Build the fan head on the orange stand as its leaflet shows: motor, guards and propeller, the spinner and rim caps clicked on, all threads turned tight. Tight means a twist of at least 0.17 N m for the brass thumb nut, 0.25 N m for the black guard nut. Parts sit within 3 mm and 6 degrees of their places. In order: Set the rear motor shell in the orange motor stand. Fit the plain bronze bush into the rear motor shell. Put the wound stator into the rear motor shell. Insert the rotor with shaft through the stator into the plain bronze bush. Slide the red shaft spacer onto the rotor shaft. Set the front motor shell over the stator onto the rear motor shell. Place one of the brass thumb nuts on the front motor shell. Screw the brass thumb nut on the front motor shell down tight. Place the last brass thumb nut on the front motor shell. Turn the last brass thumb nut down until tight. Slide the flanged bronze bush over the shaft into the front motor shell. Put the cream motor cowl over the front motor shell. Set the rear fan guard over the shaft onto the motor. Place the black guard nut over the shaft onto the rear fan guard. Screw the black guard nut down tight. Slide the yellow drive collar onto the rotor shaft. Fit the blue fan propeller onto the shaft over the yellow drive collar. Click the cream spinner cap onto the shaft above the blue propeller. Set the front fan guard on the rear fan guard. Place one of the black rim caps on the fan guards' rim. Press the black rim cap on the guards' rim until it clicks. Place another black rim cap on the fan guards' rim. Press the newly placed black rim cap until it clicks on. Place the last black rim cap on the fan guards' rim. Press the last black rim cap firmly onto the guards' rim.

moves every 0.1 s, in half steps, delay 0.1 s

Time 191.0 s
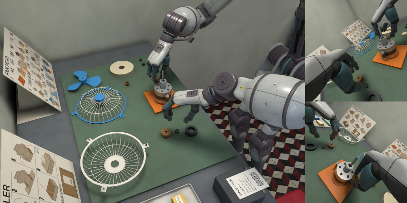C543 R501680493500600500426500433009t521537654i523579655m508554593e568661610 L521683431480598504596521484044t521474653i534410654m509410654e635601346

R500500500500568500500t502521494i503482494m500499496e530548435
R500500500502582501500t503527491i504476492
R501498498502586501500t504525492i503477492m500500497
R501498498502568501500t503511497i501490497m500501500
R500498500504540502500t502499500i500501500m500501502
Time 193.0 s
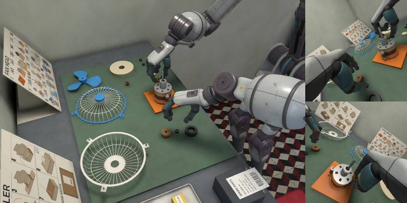C543 R501680493500600498405500468006t522539653i524576654m509554591e574670598 L521683431480598504596521484044t521474653i534410654m509410654e635601346

R501498498504534502500t502524492i503477491m500500496
R500498500m500500496
Rt503520494i503480494m500500496
Rt503513496i502487496m500500496
Rt502511497i502489497m500500496
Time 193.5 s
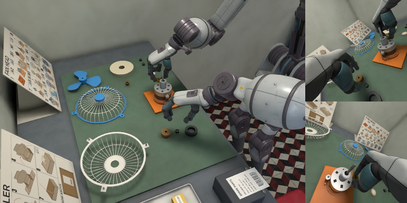C543 R501680493499600499400499498005t521540653i524576654m509554585e577675587 L521683431480598504596521484044t521474653i534410654m509410654e635601346

Rt501509498i501491498m500500498
R500498500500504500500t500503499i500497499m500500501e494498499
R500498500500502500500t499500500i500500499m500500503
R500500500501488498500i500500499
R500500500501470498500t500500499i500501500
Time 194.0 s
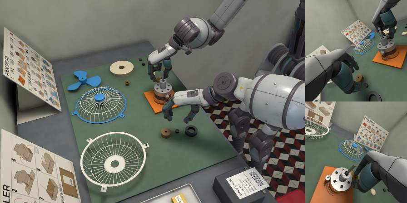C543 R501680493499600499400499499007t521538653i524577655m509554583e576675587 L521683431480598504596521484044t521474653i534410654m509410654e635601346

R500500500500446500500t500499499
R499500502498426499500t500497500i499503500
R499500502498416499500t500496500
R499500502496422498500t501500501i500501500m500500509
R500500500496448498500t501504501i500502501
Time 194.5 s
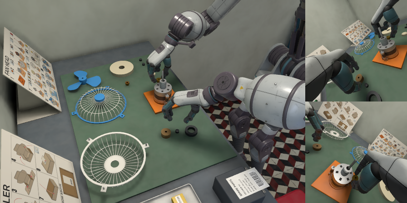C543 R501680493499600501413500451011t521535653i523580654m509554584e570666603 L521683431479598504596521484044t521474653i534410654m509410654e635601346

R500500500i500501500
R501500498496506498500t500505500
R502500501498528499500t501506498i501493498m500501499
R500500500500554500500t501515495i502484496m500500497
R500500500500576500500t503523492i504477493m500499496
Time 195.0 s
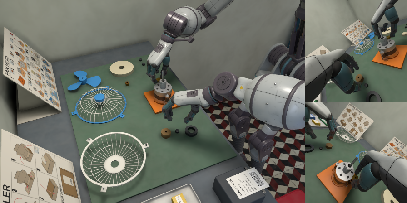C543 R501680493500600500421500439008t521538654i523580654m509554593e569662608 L521683431480598504596521484044t521474653i534410654m509410654e635601346

R501500498502586501500t503524492i504478493m500500496
R501498498502580501500t502516495i502485495m500500498e525548402
R501498498504554502500t500504499i499496499m500500501
Rt501499500i499501500m500500503
R500500500502494501500t501499500i500501500
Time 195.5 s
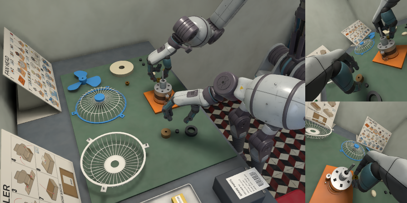C543 R501680493500600499400500496006t520539653i524577654m509554589e577674588 L521683431479598504596521484044t521474653i534410654m509410654e635601346

R500500500502470501500t501499500i500501500
R498500499500444500500i500501500
R498500499500426500500t500499500i500501500
R499500502498418499500e462436600
R499500502496422498500t500501500m500500502
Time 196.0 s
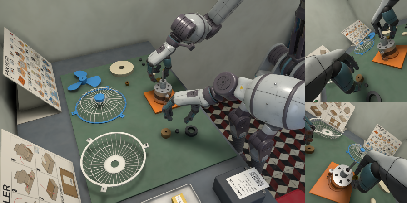C543 R501680493500600501406500465009t521537653i524580654m509554591e573669599 L521683431479598504596521484044t521474653i534410654m509410654e635601346

R499500502496448498500t500504501i500498501
R500500500496478498500t500499500
R500500500496506498500t500499500i500497501
R500500500498528499500t500503499i500498499
R500500500500554500500t501513497i501490497m500500498
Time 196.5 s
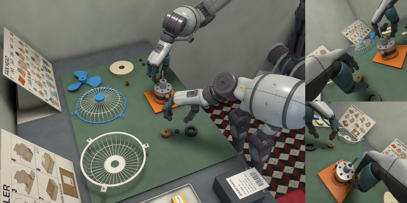C543 R501680493500600500425500434009t521537653i523579655m509554593e567660610 L521683431480598504596521484044t521474653i534410654m509410654e635601346

R500500500500574500500t502520495i503484495m500499496
R501498498502586501500t503524493i504479493
R501498498504580502500t504525492i504478492m500500496
R501498498504550502500t505525491i503477491m500500496
R500498500504520502500t506523492i502479492m500500496
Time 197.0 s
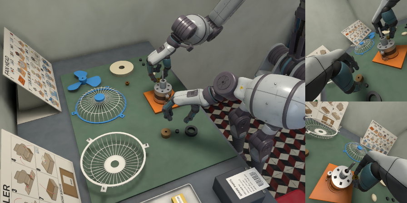C543 R501680493501600498401500489004t518541653i525576655m509553589e576673591 L521683431480598504596521484044t521474653i534410654m509410654e635601346

Rt508521493i502481493m500500496
Rt507514496i501488496m500500496
R500498500t504509498i500493498m500500498
R500500500500504500500t500503499i500498499m500500501
R498500499500502500500t498500500i501500500m500500503
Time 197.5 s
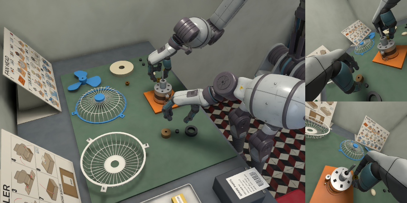C543 R501680493500600500400500497005t520540653i524577654m509554583e576674588 L521683431480598504596521484044t521474653i534410654m509410654e635601346

R500500500500490500500
R500500500500470500500t499500500i500500499
R500502500500446500500i499500500
R497500501498426499500t499498499i499503500e470448595
R499500502498416499500t500496499i500504500
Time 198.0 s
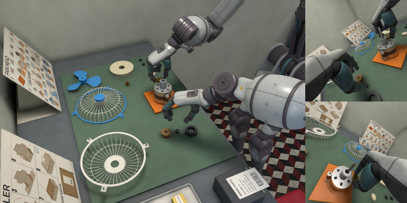C543 R501680493500600500402500479008t518538653i524579654m509554585e575672594 L521683431480598504596521484044t521474653i534410654m509410654e635601346

R499500502496422498500t504504500i500499500m499501507
R500500500496448498500t504511498i500492498m500501505
R500498500496476498500t504518497i502485497m500501500
R500500500496506498500t503522493i503481494m500500496
R501500498498530499500t502518494i502485495m500500496
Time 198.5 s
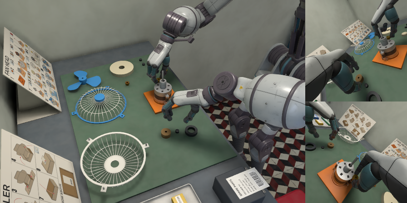C543 R501680493500600501426500433005t521540653i524577654m509555590e567660610 L521683431480598504596521484044t521474653i534410654m509410654e635601346

R501500498500556500500t502520493i502483494m500500496
R499500497500574500500t503522492i503481493m500500496
R501498498502584501500t504525491i504478492m500500496
R500498500502580501500t503518495i503485495m500500498
R500498500504554502500t501505499i500496499m500500501
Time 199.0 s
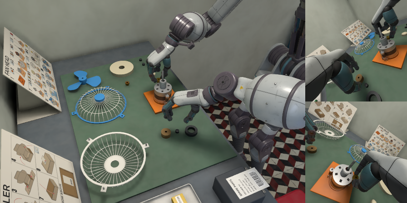C543 R501681493501600499403500475004t520541653i524577654m509555583e574671596 L521683431480598504596521484044t521474653i534410654m509410654e635601346

Rt501500500i499501500m500500503
R500498500504494502500t501499500
R498500499502472501500i500501500e486482540
R498500499500446500500t501499500
R499500502498426499500t500498500i499502500
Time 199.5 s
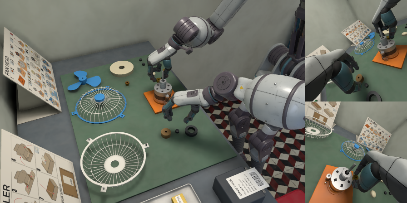C543 R501680493500600500401499490008t520538653i524579654m509555585e575673591 L521683431480598504596521484044t521474653i534410654m509410654e635601346

R499500502498416499500i499502500
R499500502498422499500t501500500i500500501m500500508
R500500500496448498500i500497501
R500500500496476498500
R500500500496506498500i500499500
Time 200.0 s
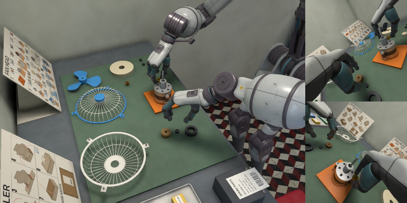C543 R501680493499600501425500434010t521537653i523580655m509554591e567660610 L521683431480598504596521484044t521474653i534410654m509410654e635601346

R500498500498530499500t501511498i502490497m500500498
R503500499498556499500t502518495i503483494m500499496
R501500498500574500500t502521494i503481493
R501500498502584501500t503522493i503480493m500500496
R501498498504580502500t503524492i503478492m500500496e523550401
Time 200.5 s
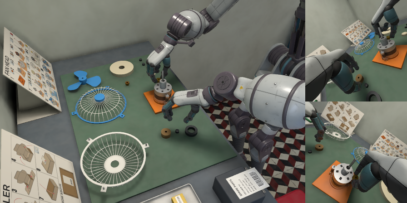C543 R501681493501600498408500461005t521539653i524576654m509554589e572667601 L521683431480598504596521484044t521474653i534410654m509410654e635601346

R501498498504552502500i504478492m500500496
Rt504525492i504477492m500500496
Rm500500496
R500498500
Rt503517495i503484495
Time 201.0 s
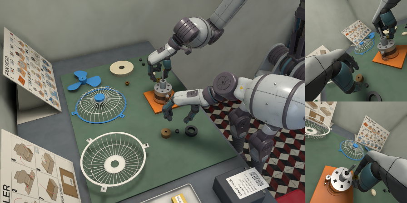C543 R501681493500600499400500497005t521540653i524576655m509554583e576674588 L521683431480598504596521484044t521474653i534410654m509410654e635601346

R500498500500504500500t500505499i501495499m500500501
R500498500500502500500t499500500i500500499m500500502
R500498500500490500500t499499500i499500500
R500500500500470500500i500500499
R500500500500446500500t500499500i500501500
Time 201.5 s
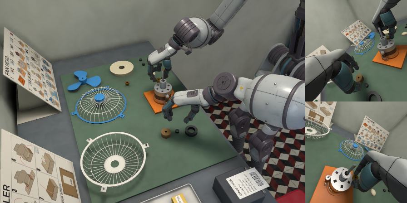C543 R501680493499600500400499496008t520538653i524578655m509554584e576674589 L521683431480598504596521484044t521474653i534410654m509410654e635601346

R499500502498426499500t500497500i500503500
R499500502498416499500t500496499i499504500
R499500502496422498500t501503500i499500500m499500509
R500500500496448498500t501506500i500496500
R500500500496476498500t501505500i500496500
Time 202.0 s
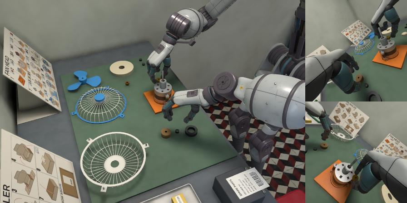C543 R501680493499600501420500440012t520535653i523581655m509554586e568662607 L521683431480598504596521484044t521474653i534410654m509410654e635601346

R500500500498506499500t501500500i500496500m500501502
R500500500498530499500t501506498i501495498
R500500500498556499500t501516496i502486496m500500497
R500500500500574500500t503526492i504478492m500499496e531554426
R501498498502584501500t503527491i504477492m500500496
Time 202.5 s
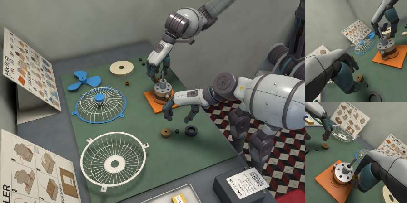C543 R501680493500600499414500448007t521538653i524578654m508554592e570664606 L521683431480598504596521484044t521474653i534410654m509410654e635601346

R500498500504580502500t502518495i502484495
R500498500504554502500t500505499i500495499m500500501
Rt500499500i499501500m500500503
R499498502502494501500t500499500
R499500502502472501500t501499500i500501500
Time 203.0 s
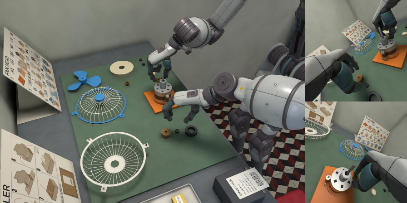C543 R501680493500600499400500498007t520539653i523578655m508554590e576674588 L521683431480598504596521484044t521474653i534410654m509410654e635601346

R500500500500446500500t501499500
R500500500500426500500t500497500i500503500e468446594
R499500502498416499500
R499500502498420499500t500503500i500498500m500500502
R499500502496446498500t501506500i500496500
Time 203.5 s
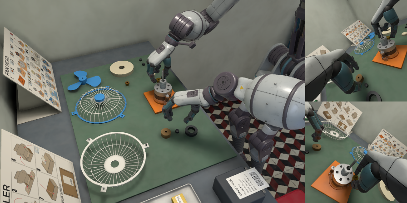C543 R501680493499600501412500452012t521535653i523581655m508554591e570665604 L521683431479598504596521484044t521474653i534410654m509410654e635601346

Rm500500501
R501500498496506498500t500502500i500499500
R501500498498528499500t501511496i502490497m500500498
R500500500500556500500t502520493i503481494m500499496
R500500500500576500500t503523492i504478492
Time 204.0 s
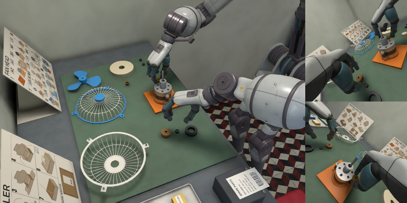C543 R501680493500600499421500439007t521539654i524579655m508554592e568661609 L521683431480598504596521484044t521474653i534410654m509410654e635601346

R501498498502586501500t503524492i503478492m500500496
R501498498502580501500i503478492m500500496
R500498500504550502500t506524492m500500496
R500498500504520502500m500500496
Rm500500496
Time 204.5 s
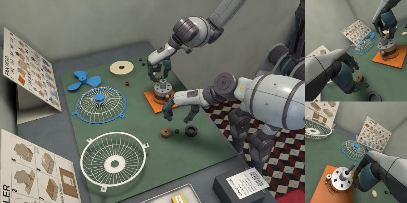C543 R501681493500600498400500496004t518541653i524576654m508554586e576674589 L521683431480598504596521484044t521474653i534410654m509410654e635601346

Rm500500496
hold
Rt507523492i503480493m500500498
R499498502500502500500t503511497i501490497
R499498502500504500500t500499500i500499500m500500501
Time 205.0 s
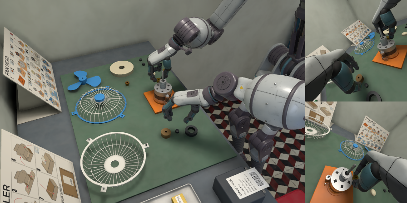C543 R501681493499600500400499498004t519540653i524576654m509554581e576674588 L521683431480598504596521484044t521474653i534410654m509410654e635601346

R500498500500496500500i500501500
R500498500500482500500
R500500500500458500500t500500499i500501500m500500501e483472557
R500500500500434500500t500499500i500501500
R499500502498420499500t500497500i499503500
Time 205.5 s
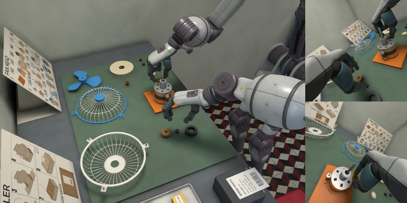C543 R501680493499600500401499485008t519538653i524579655m509554582e574672593 L521683431480598504596521484044t521474653i534410654m509410654e635601346

R499500502496416498500t502499500i499502500m500500503
R499500502496432498500i500497500m500501511
R500498500496460498500i500496500
R500500500496492498500i500496500m500501507
R500500500498518499500t501504499i500496499m500500501
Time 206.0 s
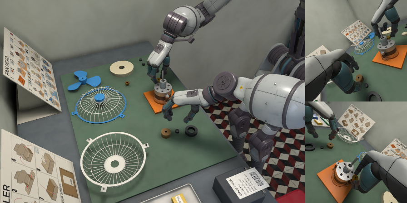C543 R501680493499600500426500433010t521536653i524578655m509554591e566659611 L521683431480598504596521484044t521474653i534410654m509410654e635601346

R503500499498544499500t502514497i502488496m500500497
R500498500500566500500t503523493i504479492m500499496
R500500500500582500500t503523493i504477492m500500496
R501498498502586501500i503479492
R503498499504568502500t501510497i501490497m500500499
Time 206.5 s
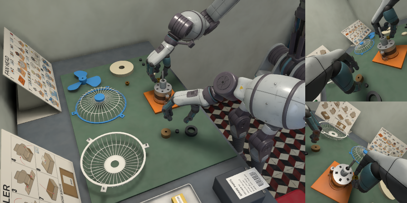C543 R501680493500600498405500468005t521539652i525575654m509554589e573669600 L521683431480598504596521484044t521474653i534410654m509410654e635601346

R501498498504538502500t500499500i500501500m500500502
R500498500504506502500e492500494
R500498500502482501500t501499500i500501500e487486525
R499500502502458501500t501499500
R500500500500434500500t501499500i500501500
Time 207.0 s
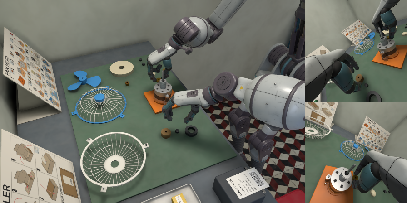C543 R501680493499600499400499493008t520538653i524578654m509554590e575673590 L521683431480598504596521484044t521474653i534410654m509410654e635601346

R500502500498420499500t501498500i500501500
R500500500498416499500i499502501m500500503
R499500502496434498500t500503501
R499498502496462498500
R500500500496492498500
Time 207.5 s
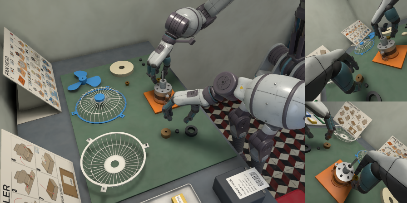C543 R501680493499600501423500437011t521536653i523580655m509554592e567660609 L521683431480598504596521484044t521474653i534410654m509410654e635601346

R500498500498516499500t500505498i501492498m500500499
R500500500498542499500t502514495i503482495m500500496
R498500499500566500500t503522492i504475491
R501500498502582501500t503523492i504476491m500500496
R501498498502588501500t502524492i504477491m500500496e526558396
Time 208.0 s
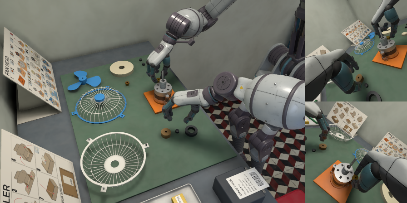C543 R501680493500600499411500454006t522539653i524576654m509554590e571665604 L521683431480598504596521484044t521474653i534410654m509410654e635601346

R501498498502566501500m500500496
R501498498504534502500m500500496
Rt504524492m500500496
hold
Rt504523492i504478492m500500497
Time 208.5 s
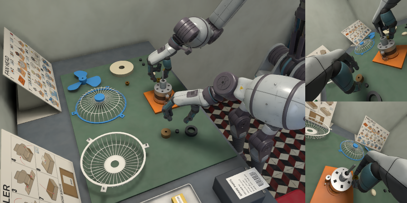C543 R501680493500600499400500498005t520539653i524576654m509555584e575674589 L521683431480598504596521484044t521474653i534410654m509410654e635601346

R500498500500502500500t502511497i502489497m500500499
R500498500500504500500t499500500i499500500m500500502
R501498498500496500500t499499500i499500500
R501500498500480500500i500500499
R500500500500458500500t500499500i500500499
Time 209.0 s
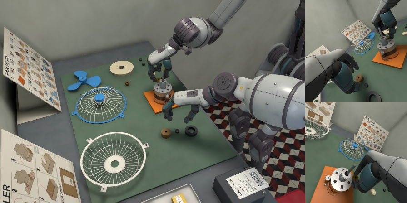C543 R501680493499600499400499498008t520538653i523578655m509554583e575674589 L521683431480598504596521484044t521474653i534410654m509410654e635601346

R499500502500434500500t500499500i500501500
R499500502498420499500t500497500i499503500
R499500502498416499500t501499500m500500503
R499500502496434498500t501504500i500498500m500500509
R500498500496462498500
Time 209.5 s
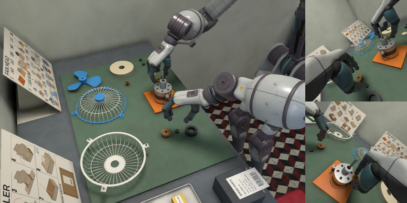C543 R501680493499600501416500445011t520535653i523580654m509555585e568663606 L521683431480598504596521484044t521474653i534410654m509410654e635601346

R501500498496492498500t500501500
R501500498498516499500i500500499
R501500498498542499500t501510498i501492498m500500498
R500500500500566500500t503519495i503483495m500499496
R500500500500582500500t503526491i504477492
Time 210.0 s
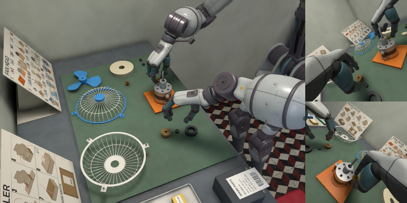C543 R501680493500600499418500443008t521538653i523578654m509555593e568662608 L521683431480598504596521484044t521474653i534410654m509410654e635601346

R500500500502588501500t503523492m500500497e528556397
R500498500502570501500t501511497i501490497m500500499
R499498502504538502500t500498500i499500500m500501502
R499500502504506502500i500501500
R499500502502482501500t501498500i500501500m500500502
